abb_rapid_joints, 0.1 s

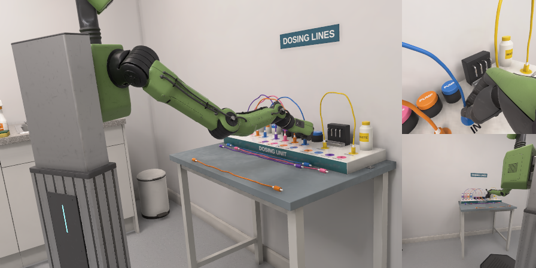R joints 35 31 54 -43 88, 685 -524 878, 68 10 -73, 17 -99 1, 0, tips 17 38 124, 17 53 126, 6 44 64, -10 42 57. Torso joints 695. Base. Camera -778 -853 1220, 85 49 -19, 48 -87 -9
MoveAbsJ [35.3,31.2,53.6,-42.8,88.0], vmax, fine, tool0;
g_MoveTo 0.0;
Set_thumb [16.9,38.3,124.2];
Set_index [16.9,52.8,126.0];
Set_middle [6.1,44.1,64.0];
Set_ring [-10.0,41.6,56.7];
Set_torso [695.1];
Set_base [0.0,0.0,0.0];

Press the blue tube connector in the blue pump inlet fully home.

MoveAbsJ [36.4,30.6,49.5,-41.2,86.9], vmax, fine, tool0;
Set_thumb [19.4,71.1,107.4];
Set_index [23.6,17.5,105.4];
Set_middle [6.1,45.2,62.4];
Set_ring [-9.9,42.0,55.9];
